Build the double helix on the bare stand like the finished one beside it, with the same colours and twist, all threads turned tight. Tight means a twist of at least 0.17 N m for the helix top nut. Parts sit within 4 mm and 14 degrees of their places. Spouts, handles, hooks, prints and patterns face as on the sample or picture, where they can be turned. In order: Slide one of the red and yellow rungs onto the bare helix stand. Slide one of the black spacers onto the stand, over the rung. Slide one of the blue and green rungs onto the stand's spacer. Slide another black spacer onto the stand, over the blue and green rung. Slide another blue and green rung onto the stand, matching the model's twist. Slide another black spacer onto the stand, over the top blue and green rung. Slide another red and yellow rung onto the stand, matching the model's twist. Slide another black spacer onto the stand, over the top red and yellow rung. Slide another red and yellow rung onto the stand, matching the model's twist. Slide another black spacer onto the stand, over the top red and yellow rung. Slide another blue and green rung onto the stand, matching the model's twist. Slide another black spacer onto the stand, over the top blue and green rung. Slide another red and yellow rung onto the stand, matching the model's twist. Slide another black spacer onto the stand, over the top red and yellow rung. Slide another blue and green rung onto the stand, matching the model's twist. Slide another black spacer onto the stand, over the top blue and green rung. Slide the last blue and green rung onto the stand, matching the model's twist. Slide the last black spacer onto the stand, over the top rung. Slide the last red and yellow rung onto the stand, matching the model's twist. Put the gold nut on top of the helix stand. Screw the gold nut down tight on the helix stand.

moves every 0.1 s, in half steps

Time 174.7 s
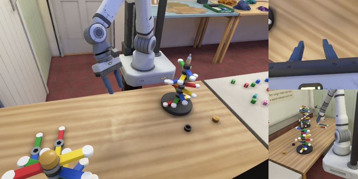C539 R486613385534589469433499425047e507512470

R401542438503522504500
R403540438503522504500
R405540436503524504500
R403540436503524504500
R403540438503524504500
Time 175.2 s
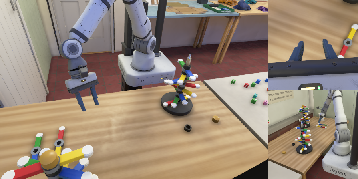C539 R461623369525590465420500440047e492522453

R403542438502524502500
R403544438502524502500
R404546440503524504500
R406546440503524504500
R404546442503524504500
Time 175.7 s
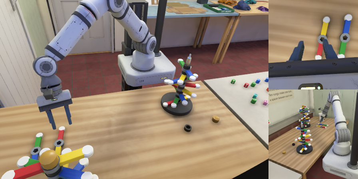C539 R436633353517592463409500458047e478539439

R404548442502524502500
R406548444502524502500
R420540452500520502500
R438532463500516502500
R466518477
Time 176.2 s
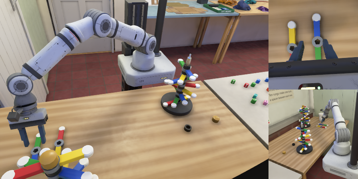C539 R414643341509592463403500475047e466560429

hold
hold
hold
R500524498
R500548498
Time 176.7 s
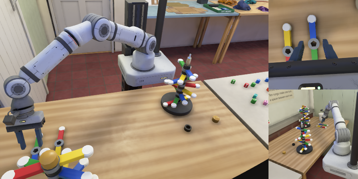C539 R413646339508592463403499476047e465563428

R502554498
R502538498500500500485
R502522500
R500510500
hold
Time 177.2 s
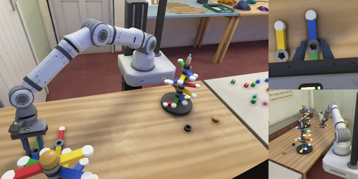C539 R413655339508592463403499476035e464568426

hold
hold
R500502502500500500497
hold
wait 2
R507476503500494500495
